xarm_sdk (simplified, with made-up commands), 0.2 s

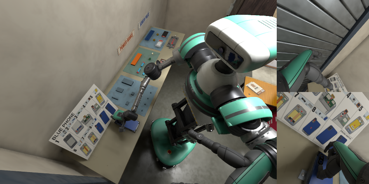R 531 -55 33, 5 -2 -100, 80 -60 5, 31, tips 15 17 111, 15 81 114, 6 44 69, -10 41 61, -22 40 55. L 332 321 686, 73 -55 -40, -61 -79 -4, 96, tips 15 12 123, 21 -106 124, 4 -106 125, -13 -107 122, -28 -104 102. Base. Camera 431 342 1000, -8 -55 -83, -98 17 -2
right.set_servo_cartesian([531.3, -54.7, 32.6, 177.3, -0.8, 53.3])
right.set_gripper_position(274)
right.move_thumb(15.4, 16.7, 110.7)
right.move_index(15.3, 81.5, 113.9)
right.move_middle(6.1, 44.0, 69.1)
right.move_ring(-9.8, 41.1, 60.8)
right.move_little(-21.6, 39.5, 55.0)
left.set_servo_cartesian([332.2, 320.7, 686.3, -175.0, -66.2, -42.5])
left.set_gripper_position(850)
left.move_thumb(15.1, 12.0, 123.1)
left.move_index(21.1, -105.6, 124.2)
left.move_middle(4.0, -106.2, 125.3)
left.move_ring(-12.5, -106.9, 121.5)
left.move_little(-28.1, -104.4, 102.2)
base.move(0.0, 0.0, 0.0)

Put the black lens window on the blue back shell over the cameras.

right.set_servo_cartesian([529.5, -54.7, 29.0, 177.5, -0.6, 53.3])
right.set_gripper_position(363)
right.move_thumb(12.6, 6.8, 116.5)
right.move_index(14.9, 83.9, 116.9)
right.move_middle(6.1, 43.4, 73.5)
right.move_ring(-9.8, 41.2, 62.7)
right.move_little(-21.6, 39.7, 56.7)
left.set_servo_cartesian([332.5, 320.8, 686.1, -175.0, -66.2, -42.5])
left.move_thumb(15.0, 12.0, 123.1)
base.move(-0.1, 0.0, 0.0)
